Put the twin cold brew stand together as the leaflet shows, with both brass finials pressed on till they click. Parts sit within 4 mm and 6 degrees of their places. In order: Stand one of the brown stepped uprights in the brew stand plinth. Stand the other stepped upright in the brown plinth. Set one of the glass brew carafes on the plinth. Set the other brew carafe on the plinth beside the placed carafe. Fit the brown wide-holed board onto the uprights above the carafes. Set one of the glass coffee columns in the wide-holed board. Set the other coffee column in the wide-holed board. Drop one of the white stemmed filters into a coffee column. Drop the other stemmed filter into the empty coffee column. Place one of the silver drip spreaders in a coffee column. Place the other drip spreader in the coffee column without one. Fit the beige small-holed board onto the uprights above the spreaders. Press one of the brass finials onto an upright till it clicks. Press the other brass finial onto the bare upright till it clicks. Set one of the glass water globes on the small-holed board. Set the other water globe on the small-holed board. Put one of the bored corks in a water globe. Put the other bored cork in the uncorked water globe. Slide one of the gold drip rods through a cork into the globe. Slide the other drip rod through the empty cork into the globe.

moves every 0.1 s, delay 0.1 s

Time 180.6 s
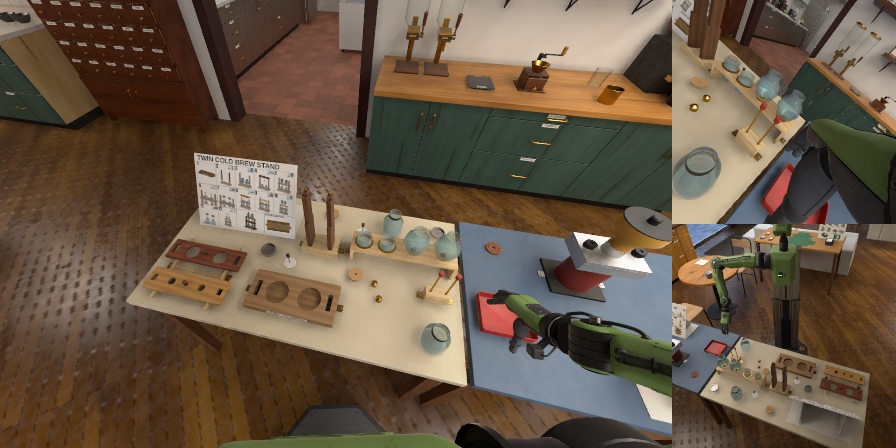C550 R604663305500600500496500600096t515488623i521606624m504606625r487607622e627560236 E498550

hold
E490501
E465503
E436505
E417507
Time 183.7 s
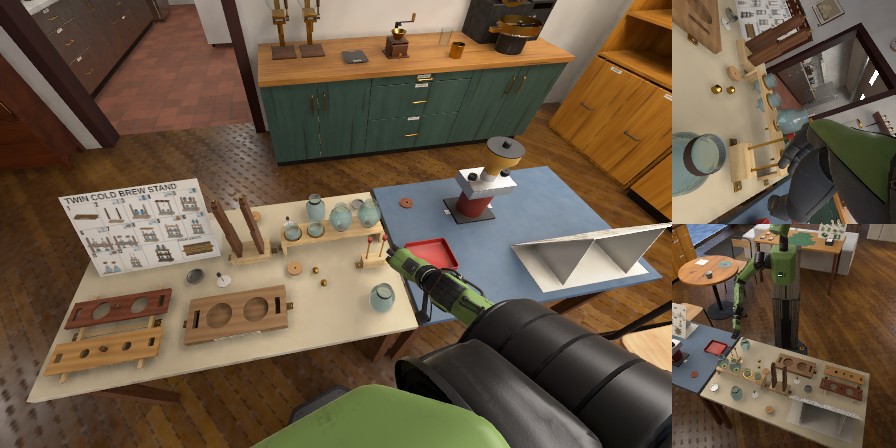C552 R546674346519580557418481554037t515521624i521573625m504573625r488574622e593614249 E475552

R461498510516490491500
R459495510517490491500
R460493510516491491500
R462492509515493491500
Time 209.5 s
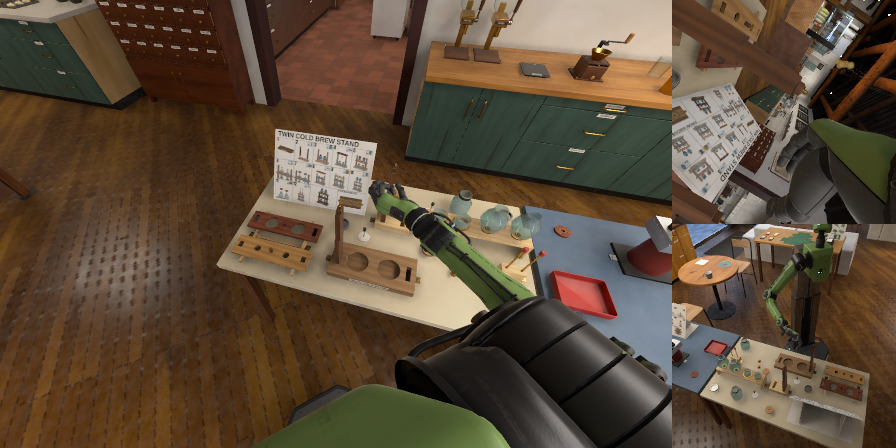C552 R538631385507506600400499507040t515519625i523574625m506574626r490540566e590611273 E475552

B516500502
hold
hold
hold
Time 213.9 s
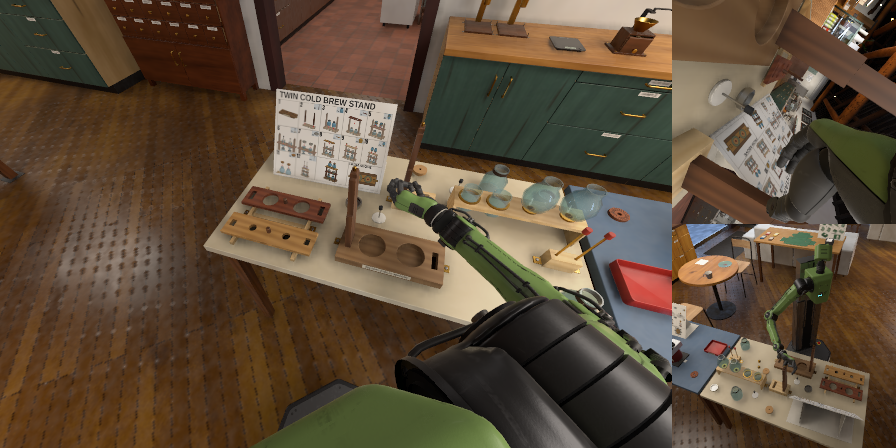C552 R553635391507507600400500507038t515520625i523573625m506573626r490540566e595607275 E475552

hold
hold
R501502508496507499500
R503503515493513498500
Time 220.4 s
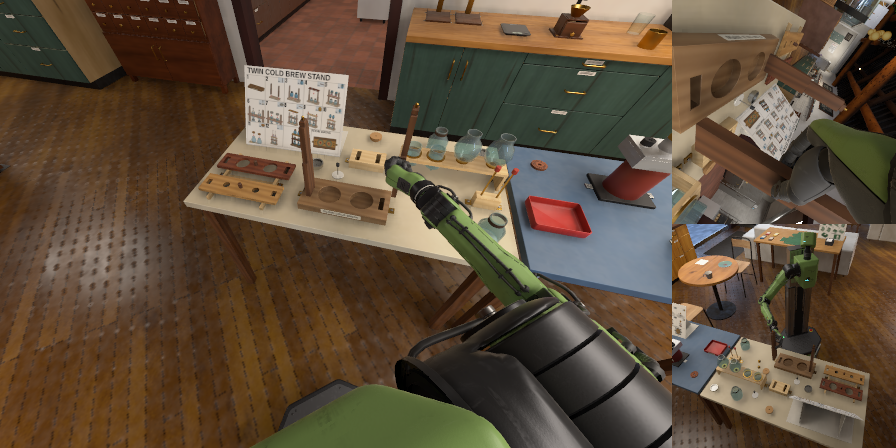C552 R549622400527511596404502527011t516536626i521562627m504562626r490540566e589609282 E475552

hold
R490503497
R481506493
R477510491
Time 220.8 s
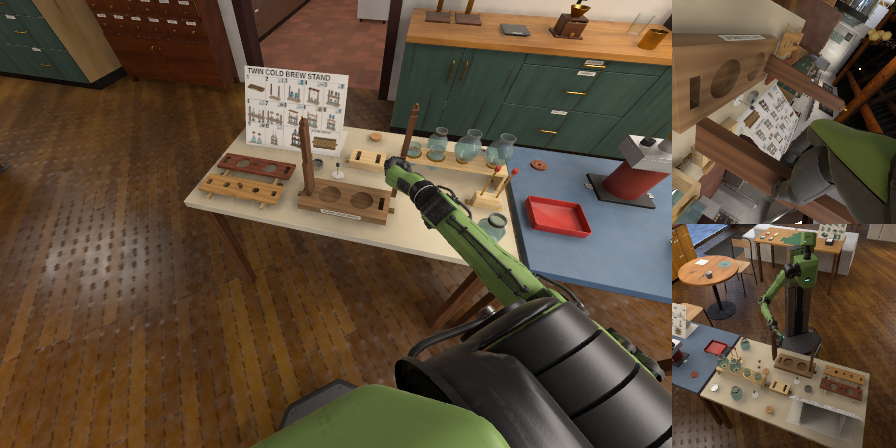C552 R546623399527511596404502527011t516536626i521562627m504562626r490540566e586612281 E475552

R480514492499500500500
R486516495
R493514497
R497508498
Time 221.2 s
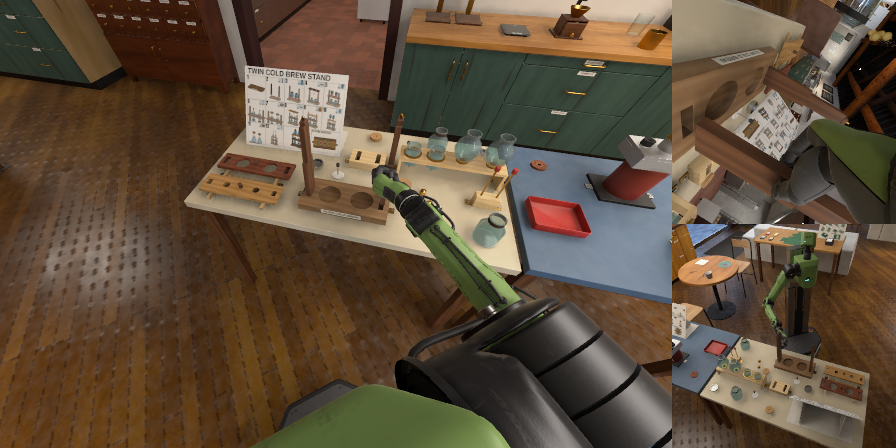C552 R539630397527511596404502527011t516536626i521562627m504562626r490540566e580617278 E475552

R499503499
hold
hold
R501503498501499499500
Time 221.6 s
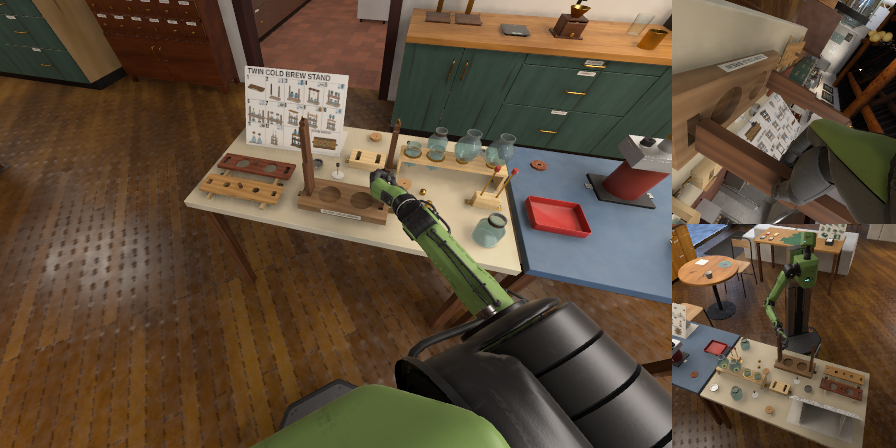C552 R539631396527511596404502527011t516536626i521562627m504562626r490540566e579618278 E475552

R501506497
R501509498501499500500
R500509499
hold
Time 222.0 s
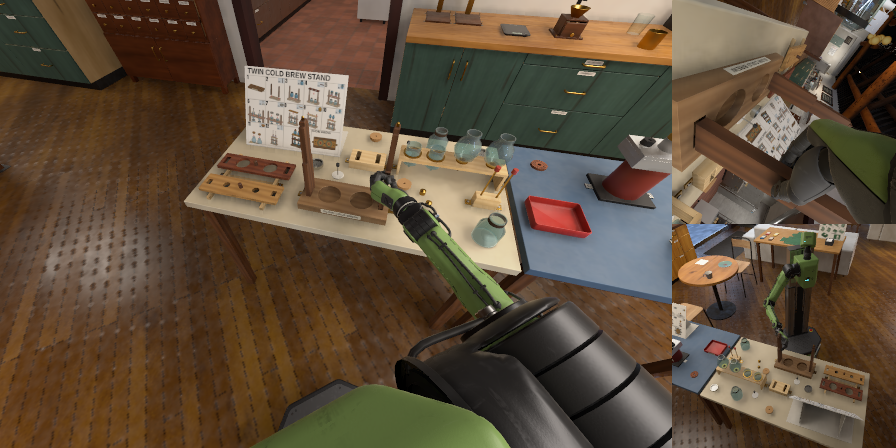C552 R539634396525510596403502525011t516536626i521562627m504562626r490540566e579619277 E475552

R499501500
hold
hold
R500503500
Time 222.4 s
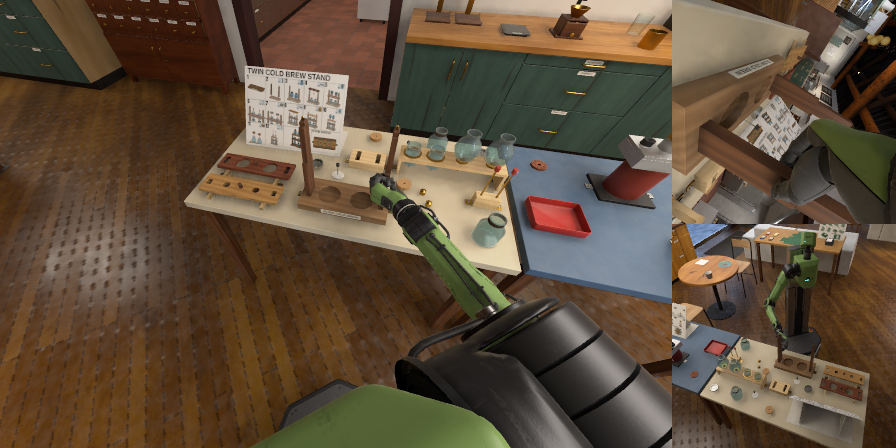C552 R539635396525510596403502525011t516536626i521562627m504562626r490540566e578619277 E475552

R500507500
R500508500
R499506500
R499503500
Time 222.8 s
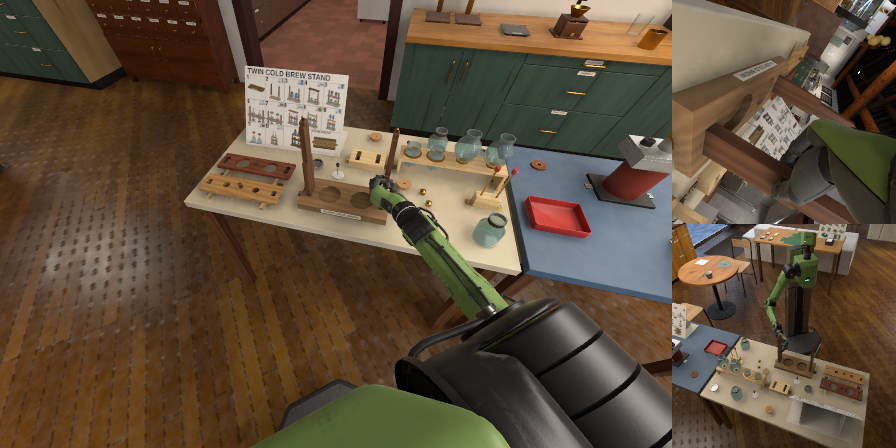C552 R539638396526510596403502525011t516536626i521562627m504562626r490540566e577620277 E475552

hold
R500500500
hold
Rt497504498i500494498m500499499
Rt499501500i500498500m500499500
Rt500499500i500501500m500501500
Rt500499500i500503500m500502500
Rt500498500i499504500m500503500
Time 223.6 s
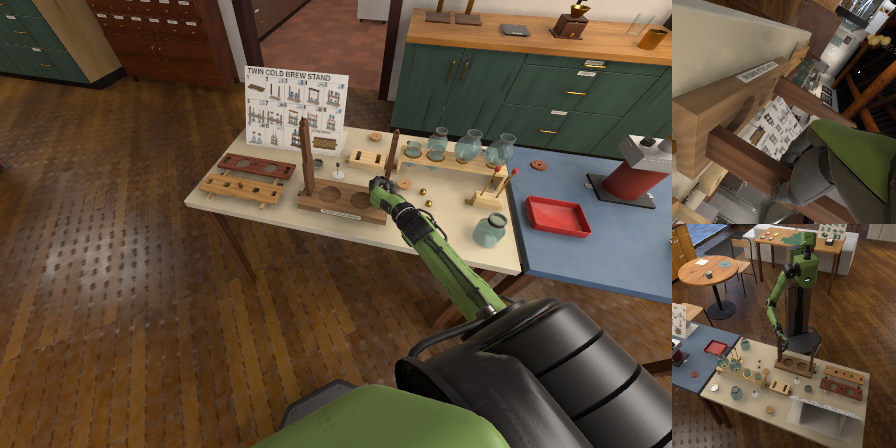C552 R539638396526510596403502526015t515534626i521564627m503564626r490540566e577620277 E475552

Rt500497500i499504500m500504500
Rt500488499i500509499m501511500
Rt500485499i502510499m502513500
Rt500489499i503507499m502508500
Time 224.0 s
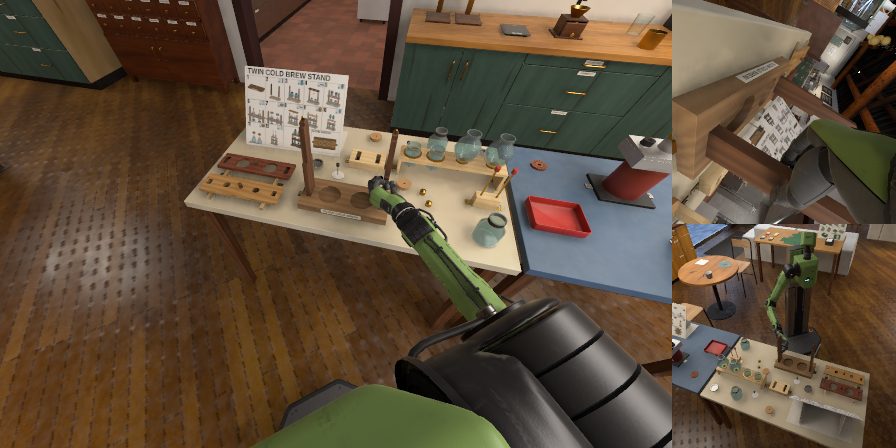C552 R539638396526510596403502526029t515527626i521570626m504571626r490540566e577620277 E475552

Rt500495499i502502499m502501499
hold
hold
Ri501500500m500499500
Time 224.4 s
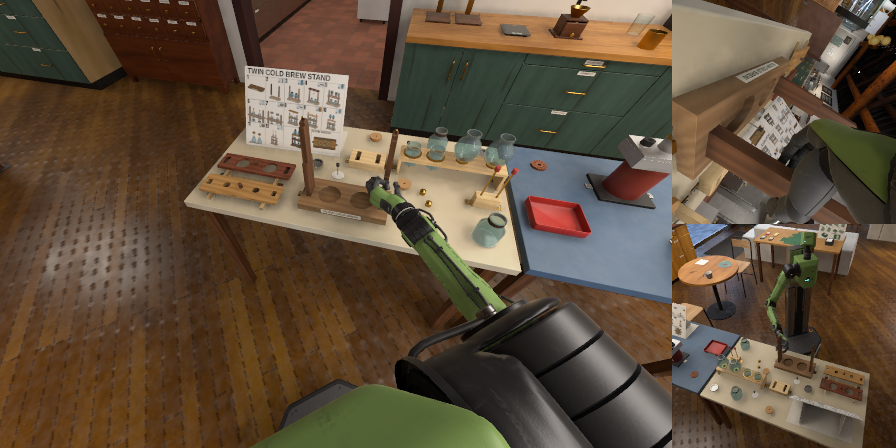C552 R539638396526510596403502526040t515519624i524574625m506574625r490540566e577620277 E475552

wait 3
R500500498
R498498491498499499500
R496494483496499499500
R493489473494498499500
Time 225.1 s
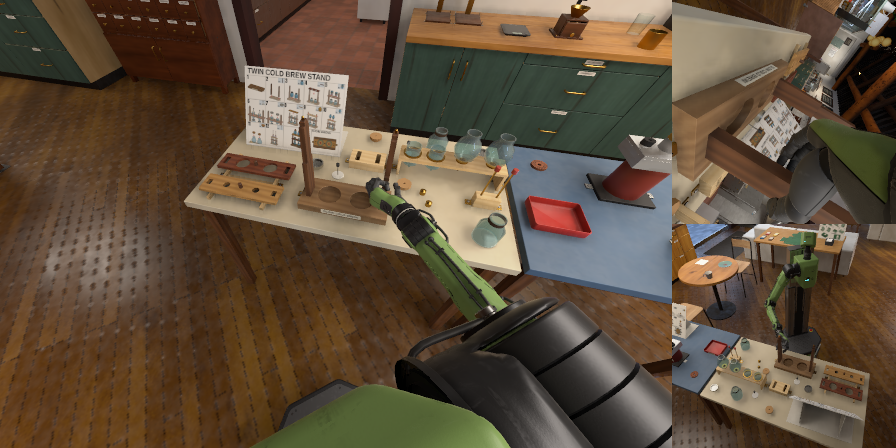C552 R538637392525512596403504525040t515519624i524574625m506574625r490540566e579619275 E475552

R493484468493498500500
R500485470489501505500
R508490475485505511500
R511497477483507514500
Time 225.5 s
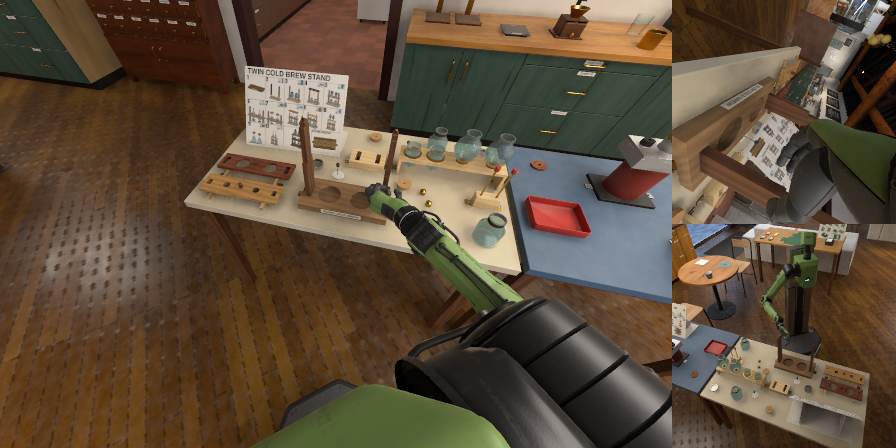C552 R538632380525529592403501526040t515519624i524574625m506574625r490540566e591612271 E475552

R510503476483509515500
R509505478483511515500
R509505481485513515500
R511505488487515514500
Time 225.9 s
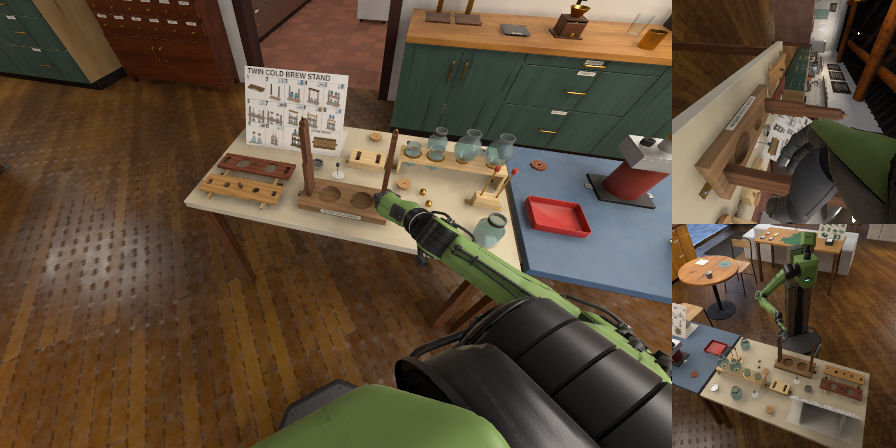C552 R543635370529558576411487544040t515519624i524574625m506574625r490540566e600603270 E475552

R512504494489518514500
R513502500491520513500
R513501503492521512500
R513500506494521512500
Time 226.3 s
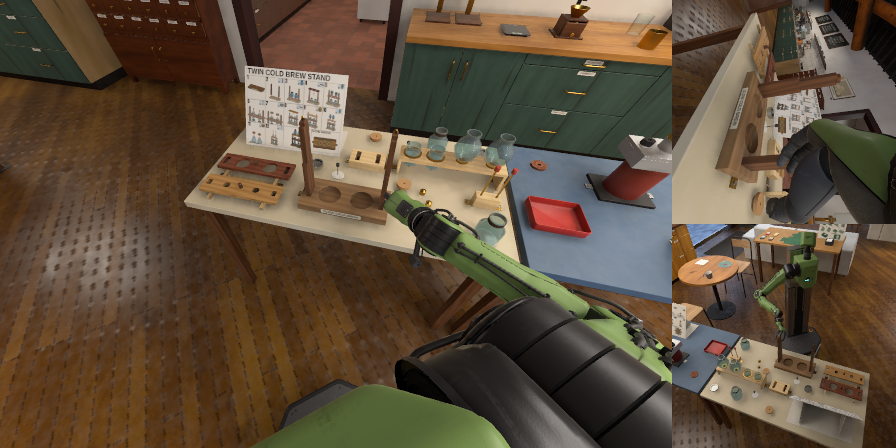C552 R548637369535572560428480566040t515519624i524574625m506574625r490540566e600602272 E475552

R512500508495521512500
R511500508495522511500
R510500508495522511500
R508498509496521511500
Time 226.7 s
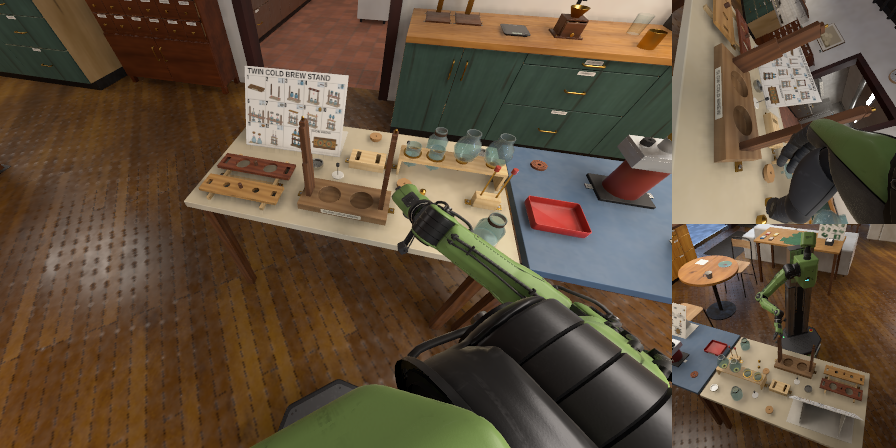C552 R553637371538582542456476587040t515519624i524574625m506574625r490540566e595607275 E475552

R506499509496521512500
R504499508496522512500
R501499507495521512500
R498499506495520511500
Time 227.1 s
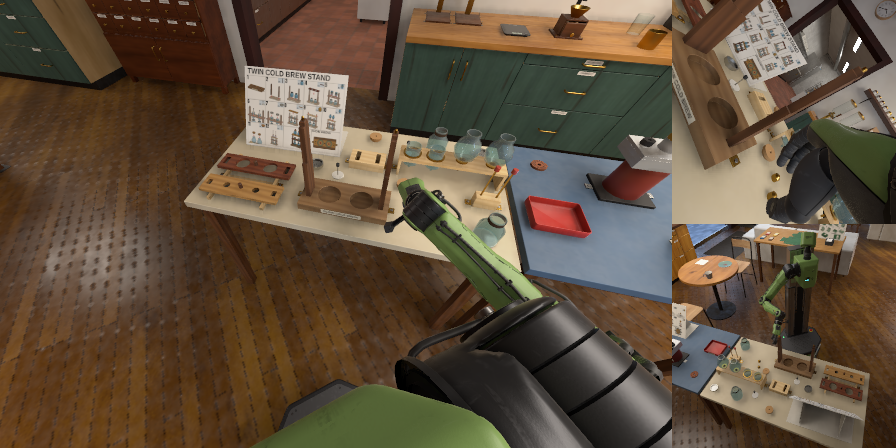C552 R554638374532592523494477597040t515519624i524574625m506574625r490540566e586612281 E475552

R496499504495518510500
R496499503496514508500
R496499502498509506500
R498499501499504503500
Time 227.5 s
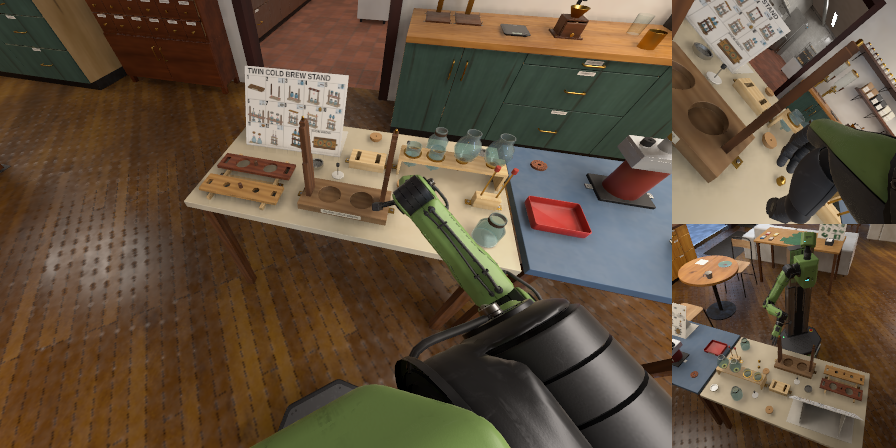C552 R552638375526596514513483598040t515519624i524574625m506574625r490540566e578615286 E475552

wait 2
R500500500500500500500
hold
B500500496
B500500484
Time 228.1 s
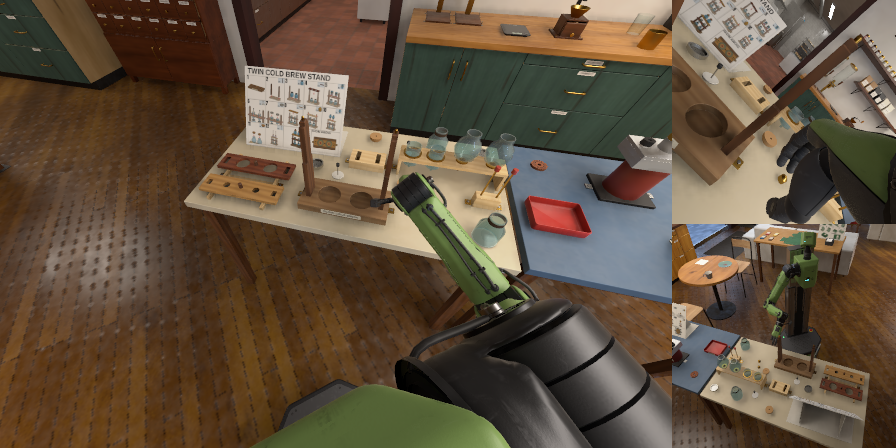C552 R552638375525596513514483598040t515519624i524574625m506574625r490540566e578615286 E475552

B500500466
R502500499 B500500449
B500500438
B500500432
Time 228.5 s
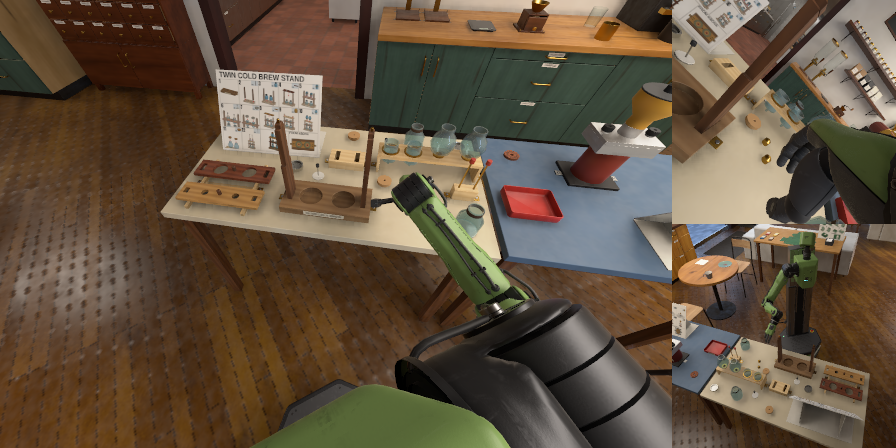C552 R552638375525596513514483598040t515519624i524574625m506574625r490540566e578615286 E475552

R500499499500500500500 B500500432
B500500437
B500500448
B500500462
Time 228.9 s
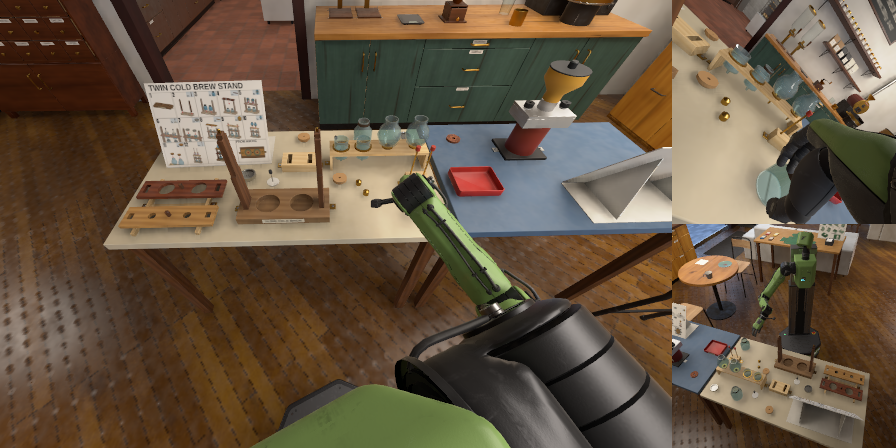C552 R552638375525596513514483598040t515519624i524574625m506574625r490540566e578615286 E475552

R499500501 B500500480
hold
R498500501
hold
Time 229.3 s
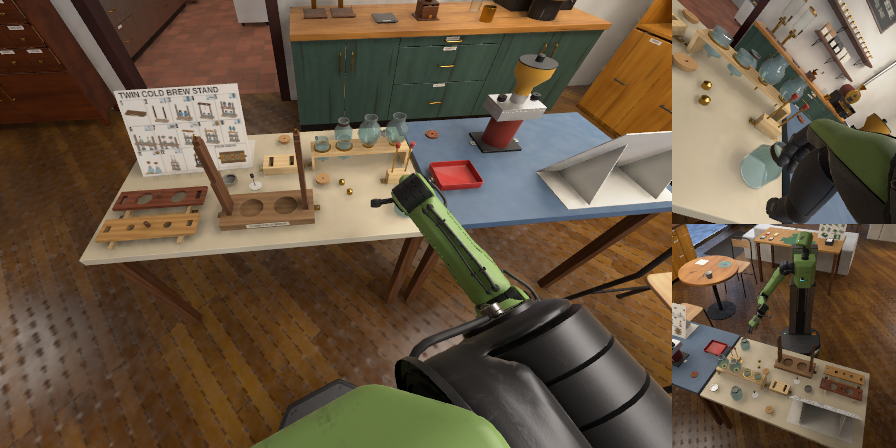C552 R552638375525596513514483598040t515519624i524574625m506574625r490540566e578615286 E475552

hold
hold
R503499507500504502500t500495500i500505500m500505500
R507499516500509504500t500486500i500513500m500514500
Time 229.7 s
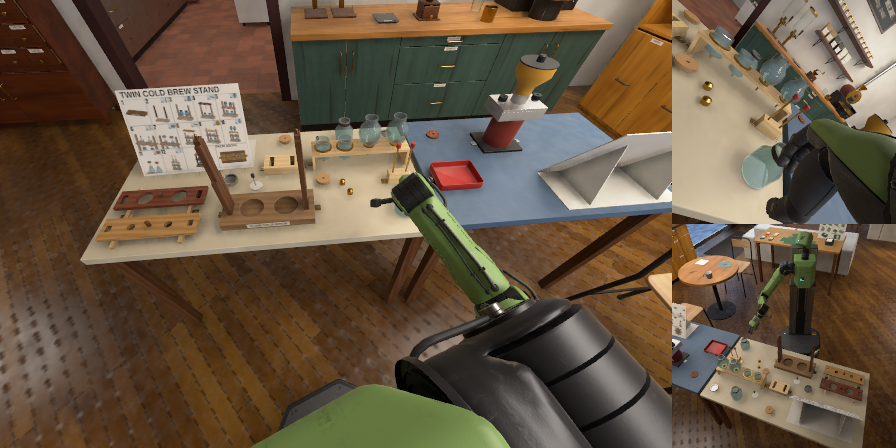C552 R552638376525596513516483597042t515518624i524575625m506575625r490540566e577615287 E475552

R510498525499515506500t500486500i500514500m500514500
R513497530498518508500
R514495532499521510500
R513495531499521511500
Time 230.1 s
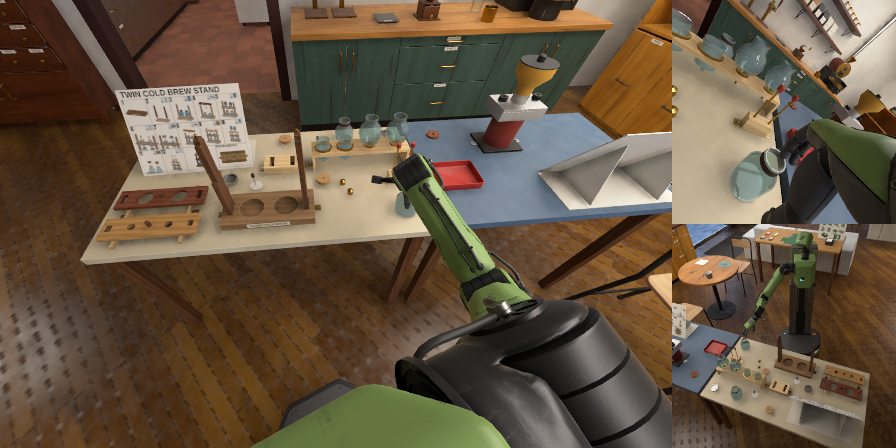C552 R557637387515599505541489590069t515505624i524589625m506589625r490540566e570612298 E475552

R511497528498520511500
R509500523498518510500
R507504516499513507500
R504508509500507504500
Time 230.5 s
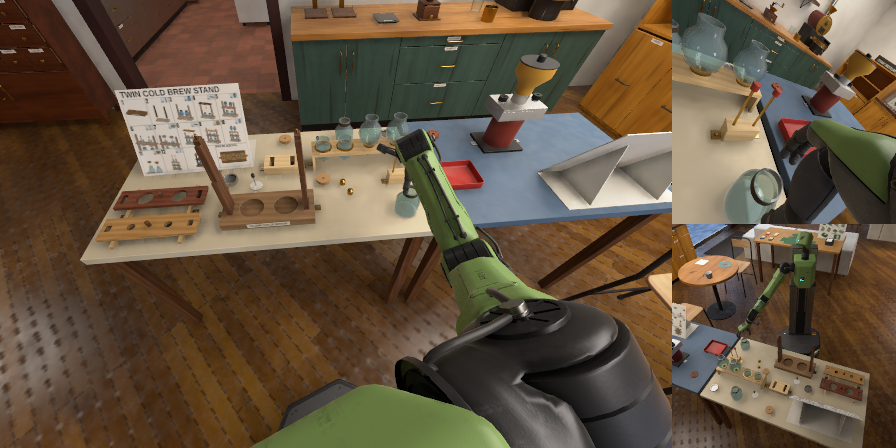C552 R560637397502600500564499577070t515504624i524589625m506589625r490540566e563607308 E475552

R502507504500503502500
hold
hold
hold
hold
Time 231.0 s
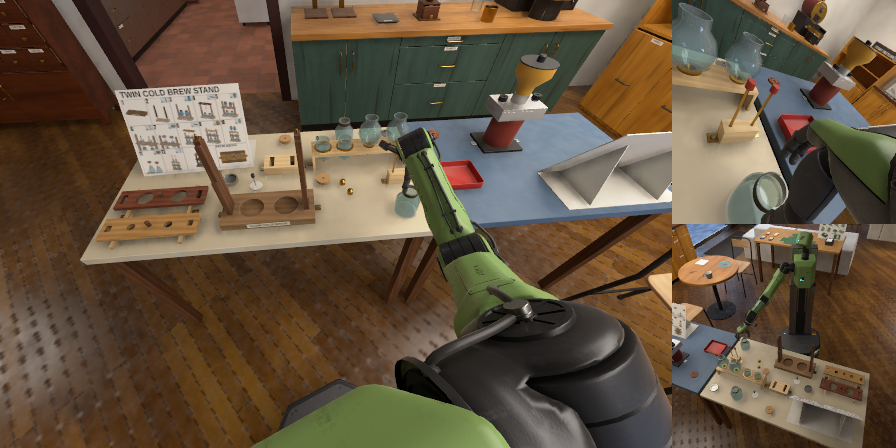C552 R560639399500600500566500575070t515504624i524589625m506589625r490540566e562606309 E475552

hold
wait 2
R501510499500499500500
R502520499500498500500
R501522499500498500500
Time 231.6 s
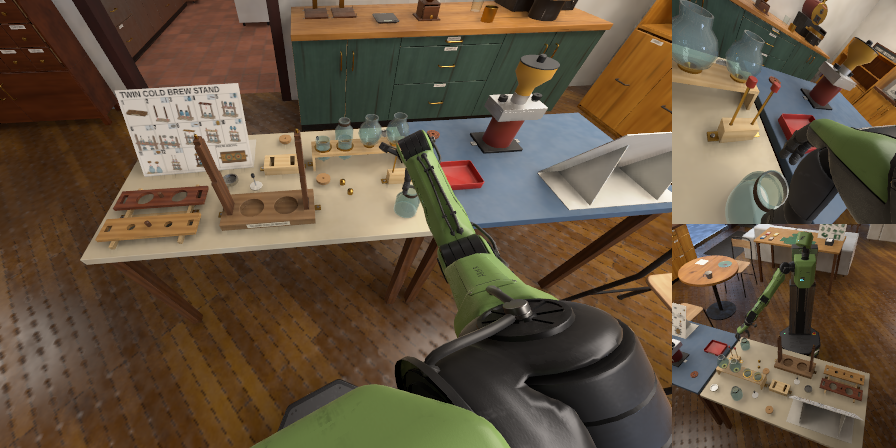C552 R560643398500600500565500576070t515504624i524589625m506589625r490540566e562607308 E475552

R500516500500498500500
R500509500
R500503500
hold
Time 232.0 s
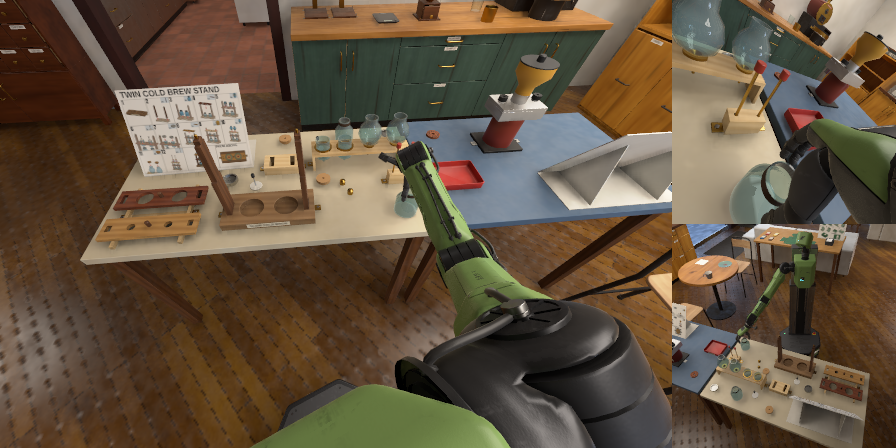C552 R561648398500600500563500577070t515504624i524589625m506589625r490540566e562608307 E475552

hold
Rt500505500i500494500m500495500
hold
Rt500505500m500495500
Rt500505500i500495500m500495500
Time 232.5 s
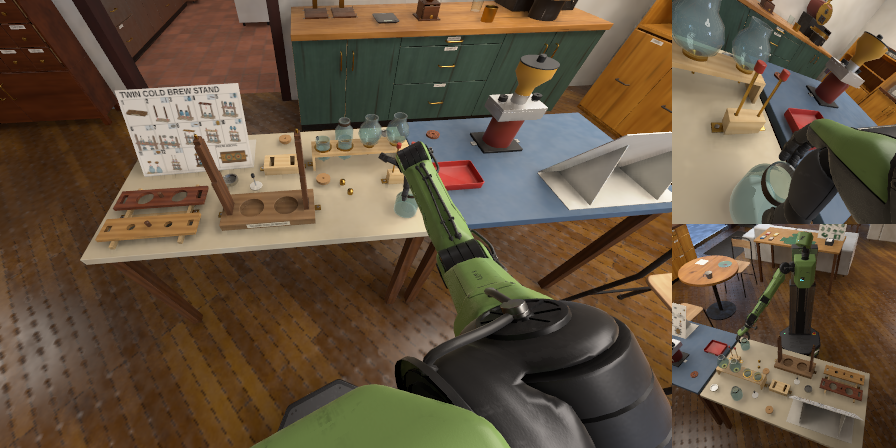C552 R561648398500600500563500577060t515509624i524584625m506584625r490540566e562608307 E475552

Ri500495500m500495500
Rt500504500i500495500m500495500
Rt500504500i500495500m500495500
Rt500504500i500495500m500495500
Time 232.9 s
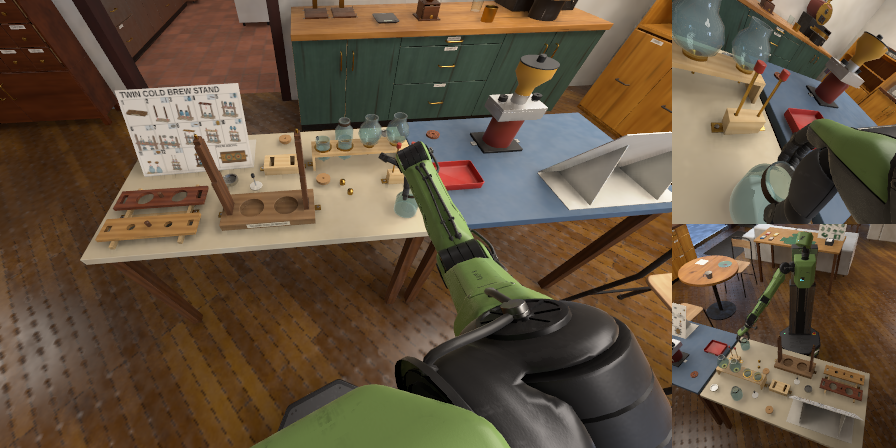C552 R561648398500600500564500577050t515514624i524578625m506578625r490540566e562608307 E475552

Rt500504500i500495500m500495500
Rt500504500i500495500m500495500
Rt500504500i499500500m500495500
Ri499498500m500498500
Rt500511498i499495499m500496498r500500498
Rt501519496i499490498m500492497r500500497
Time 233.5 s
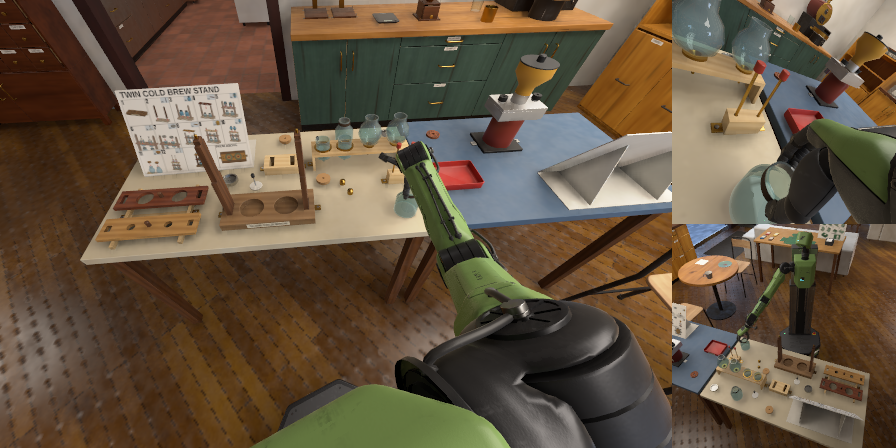C552 R561648398500600500564500577041t515518624i523574625m506574625r490541565e562608307 E475552

Rt501520496i499490498m500491497
Rt502521496i499489498m500489497r500500497
Rr500500497
hold
Ri499489498r500500497
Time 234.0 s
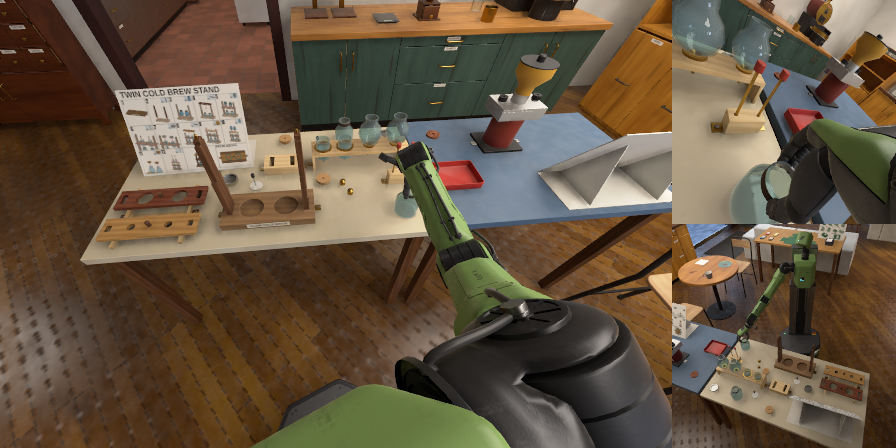C552 R561648398500600500564500577040t515518624i524573625m506573625r490541561e562608307 E475552

R500496500
R500489500500501500500
R500479502500502500500m500490497r500501498
R499470505500502500500
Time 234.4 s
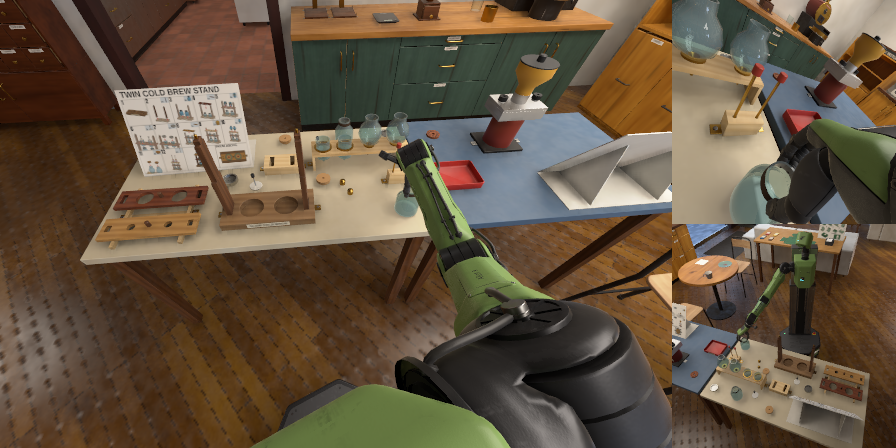C552 R561643399500600500565500576040t515518624i524573625m506573625r490541558e562607308 E475552

R498462510499501500500
R498455515r500501498
R498453516498499501500
R499455514498498501500
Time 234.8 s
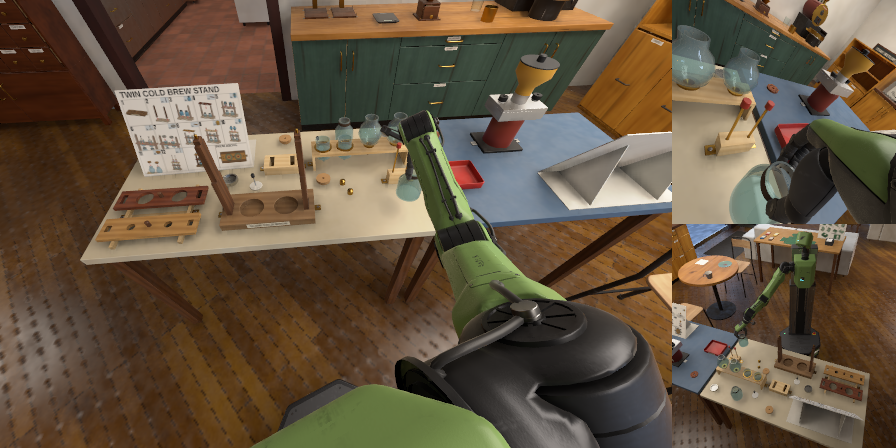C552 R560626404499600498565502576040t515518624i524573625m506573625r490542556e559599316 E475552

R499462511499498501500
R499472507499499501500
R500483503
R500493501500499500500
